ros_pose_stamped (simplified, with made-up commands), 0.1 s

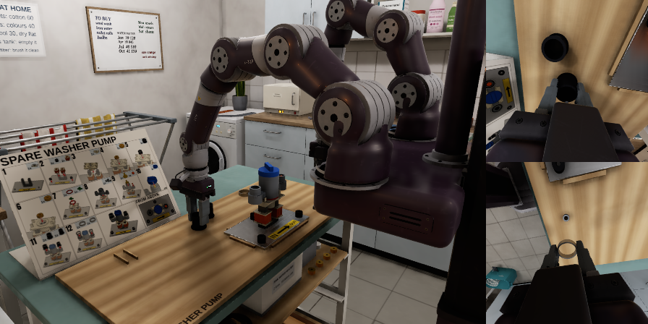R 308 -238 101, -1 0 -100, 100 0 -1, 37. L 517 123 41, 0 0 -100, -100 0 0, 36. Base. Camera -159 744 482, 61 -74 -29, -77 -63 -1
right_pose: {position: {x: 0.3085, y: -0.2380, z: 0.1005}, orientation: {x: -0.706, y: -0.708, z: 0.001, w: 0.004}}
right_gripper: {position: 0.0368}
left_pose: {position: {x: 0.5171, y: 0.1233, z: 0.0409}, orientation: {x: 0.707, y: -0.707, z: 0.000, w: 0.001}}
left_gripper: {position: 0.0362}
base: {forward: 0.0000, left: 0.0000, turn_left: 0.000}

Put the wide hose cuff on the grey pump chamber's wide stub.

right_pose: {position: {x: 0.3085, y: -0.2380, z: 0.1006}, orientation: {x: -0.706, y: -0.708, z: 0.001, w: 0.004}}
right_gripper: {position: 0.0241}
left_pose: {position: {x: 0.5171, y: 0.1233, z: 0.0419}, orientation: {x: 0.707, y: -0.707, z: 0.000, w: 0.001}}
left_gripper: {position: 0.0196}
base: {forward: -0.0001, left: 0.0000, turn_left: 0.000}
